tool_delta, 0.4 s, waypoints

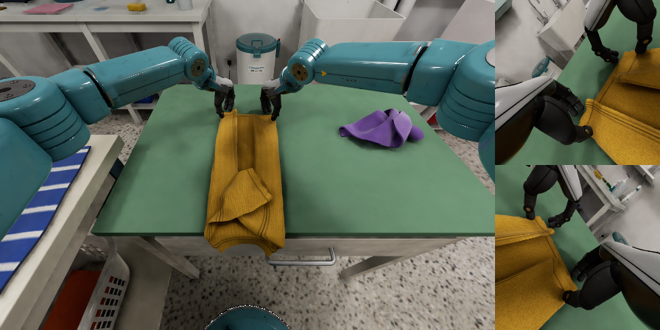R 73 375 511, 0 100 0, -41 0 91, 30, tips 15 25 124, 21 69 125, 4 69 126. L -73 376 525, 0 100 0, -41 0 -91, 30, tips 15 -24 124, 21 -69 126, 4 -69 125. Base. Head 0 52. Camera 1219, 0 78 62, 100 0 0

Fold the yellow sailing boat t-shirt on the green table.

R500500506500500500501t500500500i500500500m500500500 L500500507500500500501t500500500i500500500m500500500 B500500500
